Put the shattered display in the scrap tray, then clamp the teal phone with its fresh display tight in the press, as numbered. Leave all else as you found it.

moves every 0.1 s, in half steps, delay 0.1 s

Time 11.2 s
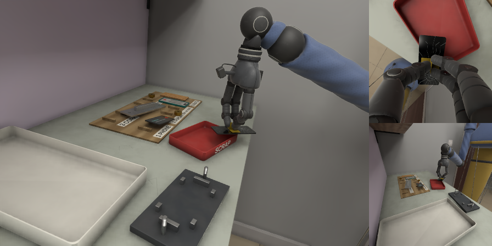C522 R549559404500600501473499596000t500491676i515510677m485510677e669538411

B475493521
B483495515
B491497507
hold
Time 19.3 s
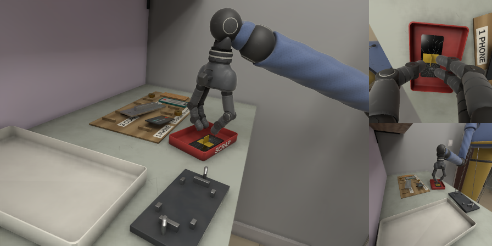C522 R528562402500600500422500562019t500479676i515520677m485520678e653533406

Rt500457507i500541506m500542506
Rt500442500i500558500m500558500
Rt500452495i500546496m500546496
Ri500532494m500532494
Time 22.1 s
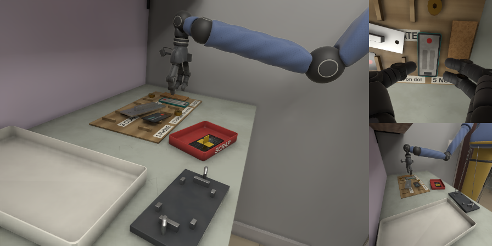C522 R502562488501600500535500594054t500459670i515536664m485536664e623515444

Rt500506497i500496499m500496499
Rt500500498i500500501m500500501
Ri500501500m500501500
hold
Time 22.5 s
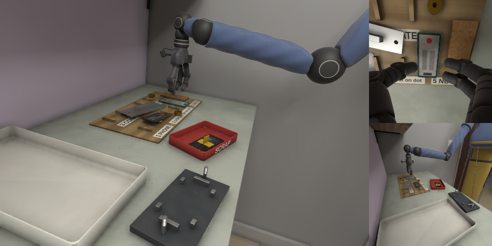C522 R502563488500600500535500594049t500463665i515535664m485535663e623515444

R498504497t500499499
R495516496t500500499i500501500m500501500
R494530494
R497536495
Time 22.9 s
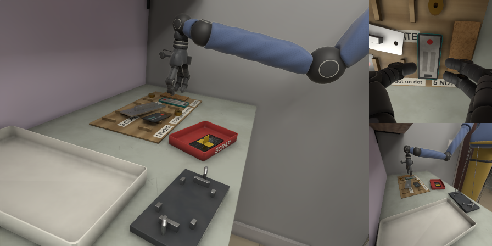C522 R502565488500600500535500594052t500461663i515537664m485537664e622515444

R500532496
R501522497
R502512499
R502504499
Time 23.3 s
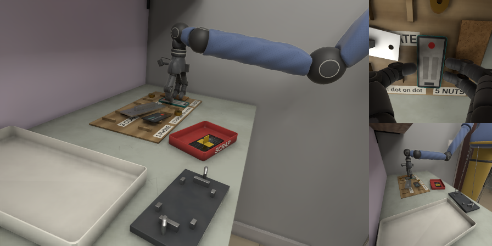C522 R501573488500600500535500594053t500462663i515537664m485537664e622515442

hold
hold
hold
R503498498
R503500498
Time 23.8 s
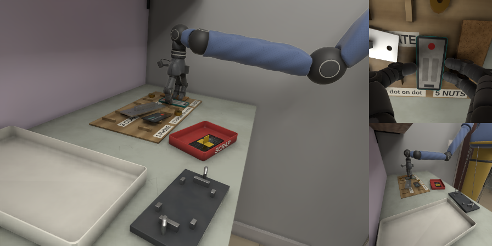C522 R501574488500600500535500594053t500462663i515537664m485537664e622515442

hold
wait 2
Rt500505496i500495496m500495496
hold
hold
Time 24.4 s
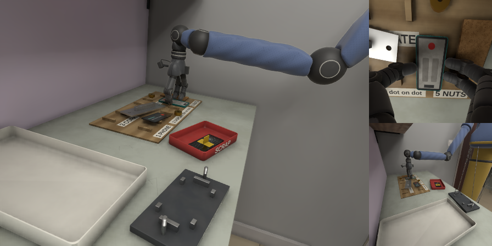C522 R501574488500600500535500594051t500463662i515536663m485536663e622515441

Rt500500501i500501500m500501500
Rt500503501i500498500m500497500
Rt500509499i500493498m500493498
Rt500513497i500490497m500490497
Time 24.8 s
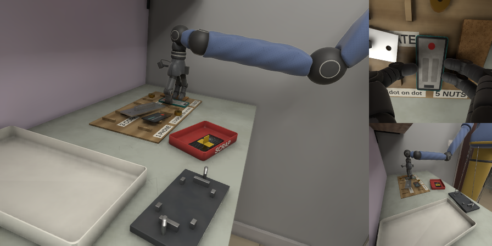C522 R501574488500600500535500594048t500464661i515535661m485535661e622515441

R502498499
Rt500513494i500489495m500489495
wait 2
Ri500490496m500490496
R502496496
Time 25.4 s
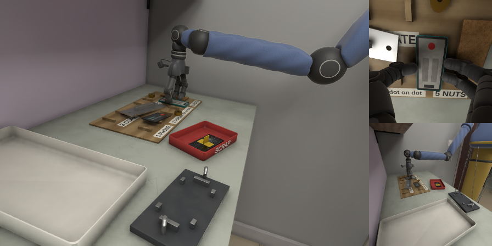C522 R501574488500600500535500594048t500464661i515534661m485534661e622515441

hold
hold
R502496499
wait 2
R502494499
R502490499
R502488499
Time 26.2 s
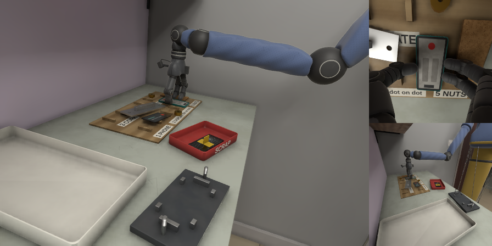C522 R501574487500600500535500594048t500464661i515534661m485534661e622515441

R503480498501496502500
R503468498501490502500
R504454491500484500500
R503440475500480500500
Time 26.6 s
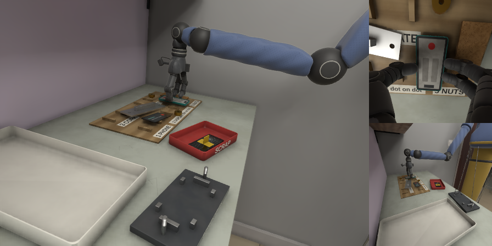C522 R501571487500600501532500595048t500464661i515534661m485534661e623516442

R506442445500476500500
R509460410500474500500
R512478385499472498500
R513490375499470498500
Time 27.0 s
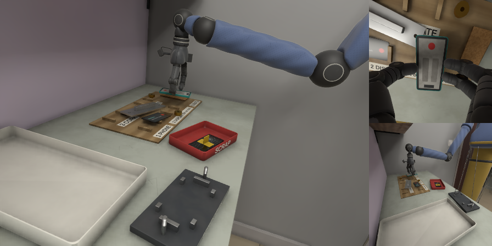C522 R502560476499600501515499599048t500464661i515534661m485534661e625518439

R513494371500468500500t500514494i500490497
R512496369500466500500
R513496371497464499500
R513494371497462499500
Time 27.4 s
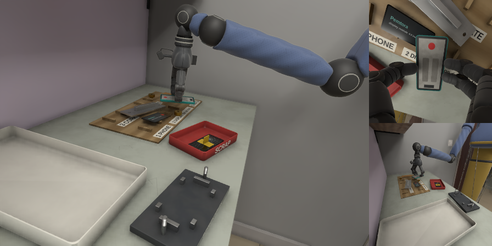C522 R504559448499600501491499600048t500464661i515534661m485534661e630522429

R512494369500464500500
R512494369500464500500
R513496371497462499500
R514494372497462499500e504502437
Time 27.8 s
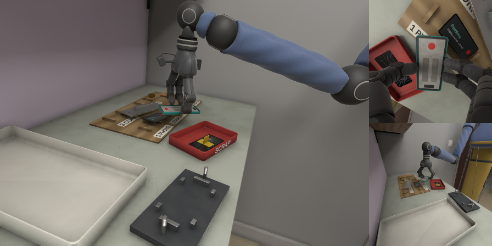C522 R507559420499600501463499593048t500464661i515534661m485534661e633525419

R513496368500464500500e502500438
R513496371500466500500e499498444
R513494371498466501500
R512494369497466499500t500514493i500491497m500490497
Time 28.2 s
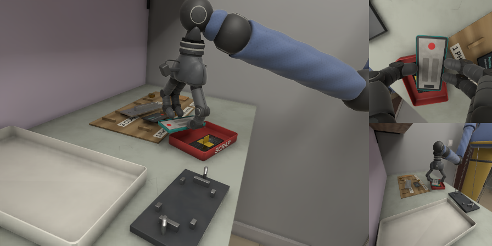C522 R509559392499600501439499579048t500464661i515534661m485534661e635526407

R513494371499468498500
R512494369500470500500
R512494373498474501500
R513494378498476501500
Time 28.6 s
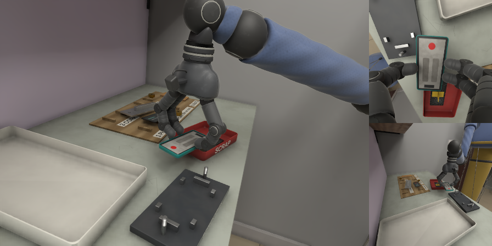C522 R512558364499600501422499562048t500464661i515535661m485535661e634524397

R511498391498478501500
R510500412498482501500
R508506439497486499500
R503514470
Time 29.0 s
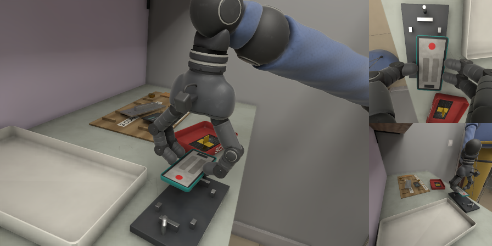C522 R514559341499600501412499548048t500464661i515535661m485535661e633522387

R502516492
R502508499
R502500499
hold
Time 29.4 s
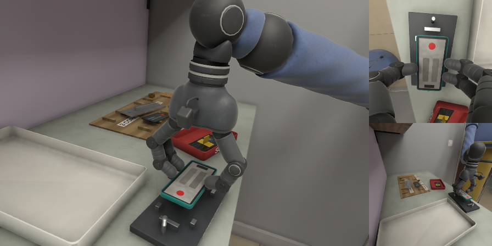C522 R514562337499600500411500546048t500464661i515535661m485535661e633522385

hold
hold
R500510493502500499500
R497522488
R497524490502502499500
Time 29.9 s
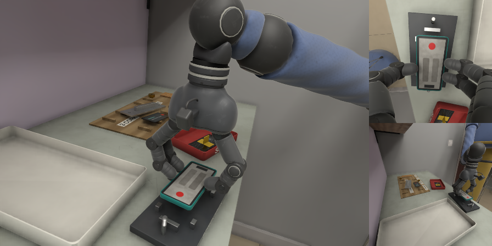C522 R514563336500600500411500546048t500464661i515535661m485535661e633522385

R500516496
R503510498500500500500
R503502498
hold
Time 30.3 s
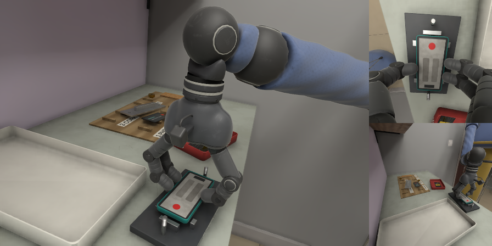C522 R514568335501600500411500546048t500464661i515535661m485535661e632521385

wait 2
R501498497
R501500497
R503504498
R503506498
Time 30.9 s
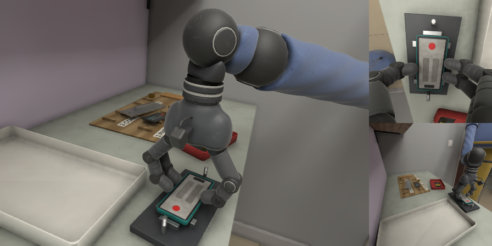C522 R513568335500600500411500546048t500464661i515535661m485535661e632521385

R502508499
R502506499
R502506499
R502506499
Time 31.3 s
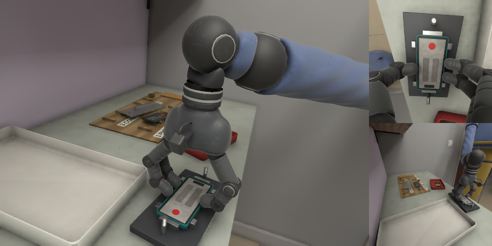C522 R514571335500600500411500546048t500464661i515535661m485535661e632521385

R502506499
R502504499t500514492m500490497
R502496499
hold
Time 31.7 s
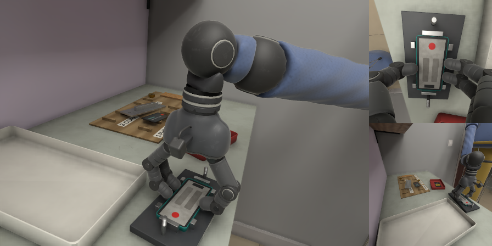C522 R513572335500600500411500546048t500464661i515535661m485535661e632521385

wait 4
R502498499t500511495i500492498m500492497
Rt500504498i500497499m500497499
R502496499t500499500i500501501m500501501
Rt500499502i500502503m500502503
R502492499
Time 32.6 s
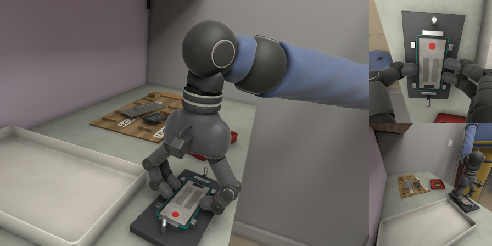C522 R514572335500600500411500546048t500464660i515535661m485535662e632521385

R503484498t500500501
R503476498t500499500
R503466498
R502458499
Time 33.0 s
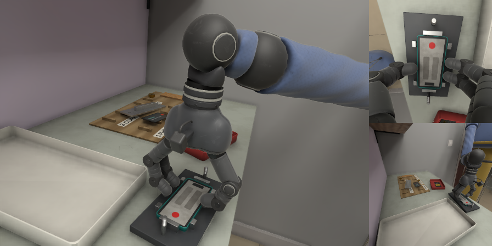C522 R514569335500600500411500546051t500463662i515537664m485537664e632521385

R502460499t500499501
R502468499
R502480499
R503490498
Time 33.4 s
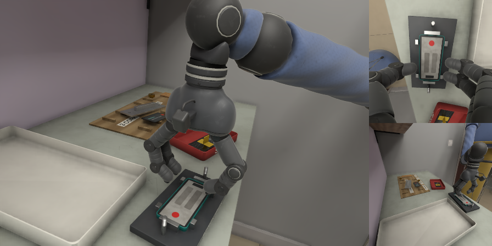C522 R513561335500600500411500546053t500462662i515537664m485537664e631521385

hold
hold
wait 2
R500488500500518500500t500499501i500501501m500501501
R500480507500536500500
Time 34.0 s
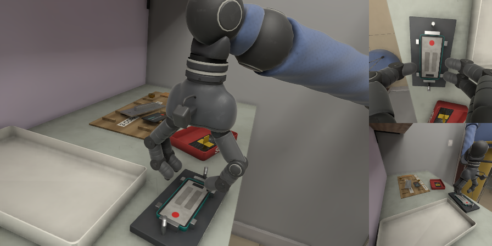C522 R514561335500600500411500546053t500462663i515537664m485537664e631520384

R495484526500550500500t500499501
R490494548500558500500
R484498570500566500500
R483498583500574500500
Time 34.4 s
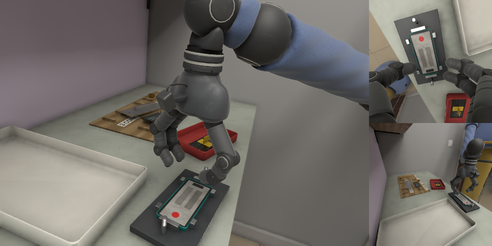C522 R512558341501600500432500574055t500461664i515538665m485538665e629521389

R478496595500580500500
R477496601500582500500
R475496606503586501500
R476498603503588501500
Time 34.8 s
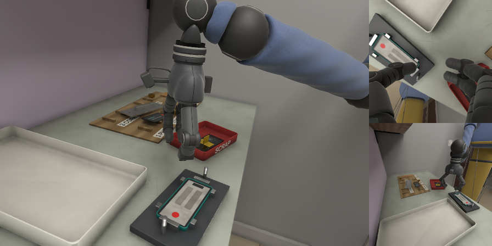C522 R507558361501600499486501599055t500461664i515538665m485538665e627521400

R474496604502590499500
R477496605502590499500
R477498605503590501500
R477498605503590501500
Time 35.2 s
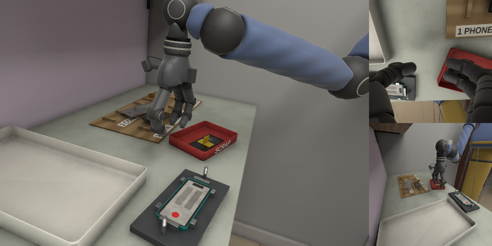C522 R501558384501600499551500586055t500461664i515538665m485538665e621518413

R475494606500588500500
R476496603500584500500
R477498605502578499500
R476496603502574499500
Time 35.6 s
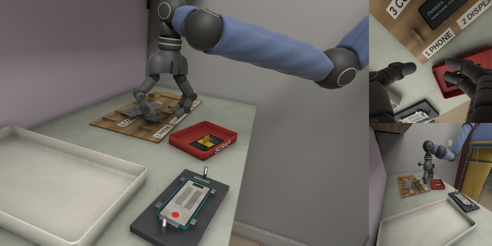C522 R495559408500600499594500535055t500461664i515538665m485538665e616514424

R480496594503568501500
R481496581503560501500
R486498569502552499500e476478510
R490500553502542499500e479482501
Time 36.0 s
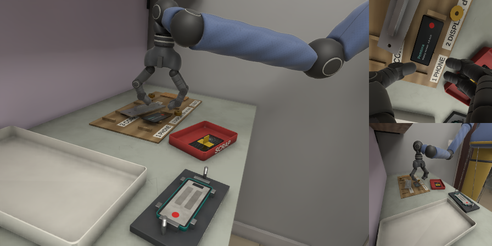C522 R490559429500600499599500484055t500461664i515538665m485538665e610509431

R495506531501524502500e484488493
R498508513501508502500e489494486
R503508501
hold
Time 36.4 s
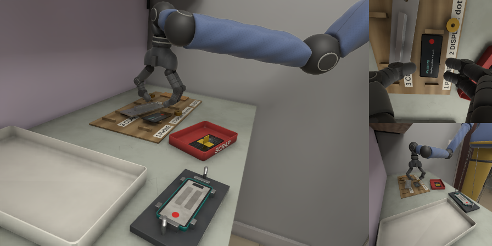C522 R488561437500600499593499464055t500461664i515538665m485538665e607507432

R503498498
hold
hold
hold
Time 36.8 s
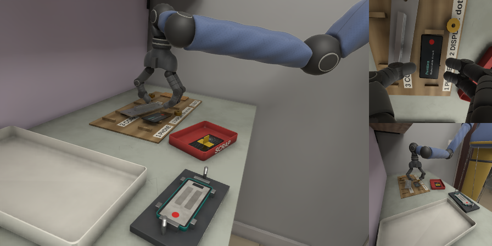C522 R488562437500600499593499464055t500461664i515538665m485538665e608507431

R504510502487504506500t500501499i500499499m500499499
R507526508476506510500
R512540504484504508500
R509540499
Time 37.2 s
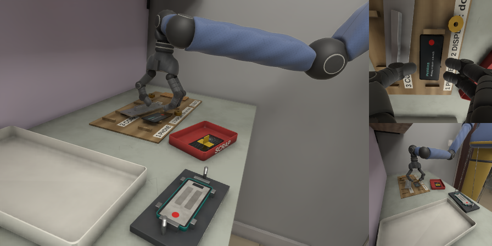C522 R488566438496599488592499462053t500462663i515537664m485537665e609509425

R505532497
R502522496
R504512495
R507504496
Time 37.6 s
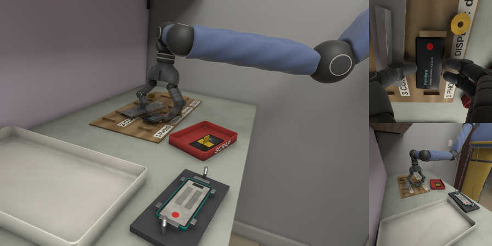C522 R489573437496599488592499462053t500462663i515537664m485537664e610510418

R510500497
R509500495
hold
Rt500499501
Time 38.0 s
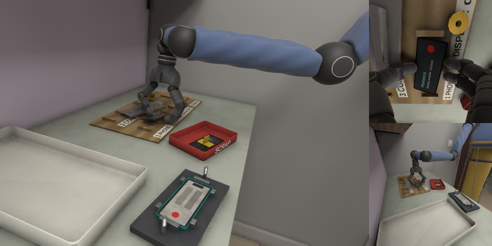C522 R490574437495599488592500461053t500462663i515537664m485537664e611511417

hold
Rt500499500
Rt500500499
R503496501
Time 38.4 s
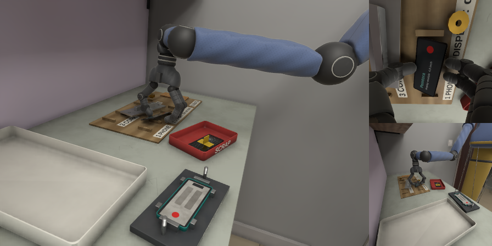C522 R490574437495599488592500461054t500461663i515537664m485537664e611511417

hold
hold
hold
R502494499t500501500
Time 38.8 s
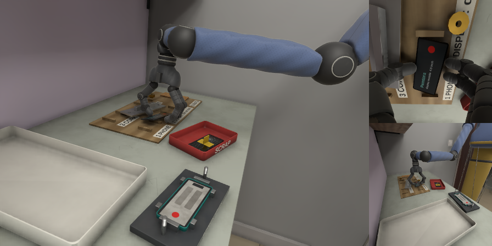C522 R490574437495599488592500461053t500461662i515537664m485537664e611511417

R502492499500502500500
R500492500500506500500
R498492501499510498500
R498494501499510498500
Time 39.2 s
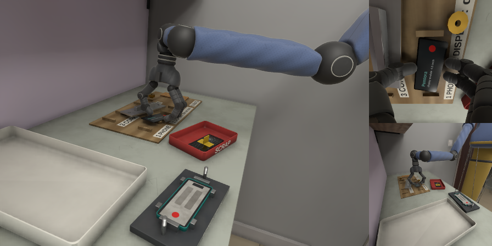C522 R490574437495599488591499459053t500462662i515537664m485537664e611511418

R500494500500506500500
hold
hold
hold
R503498501499506498500
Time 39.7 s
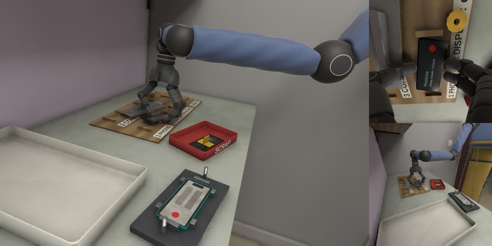C522 R489573437495599488589499455053t500462662i515537664m485537664e610510418

R504500502498512497500
R504500502
R503500501
hold
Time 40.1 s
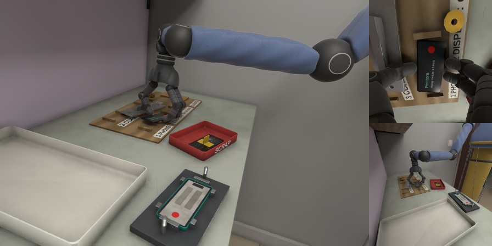C522 R490574438496599487587497451053t500462662i515537664m485537664e609509418

hold
hold
R503496501
Ri500499499m500499499
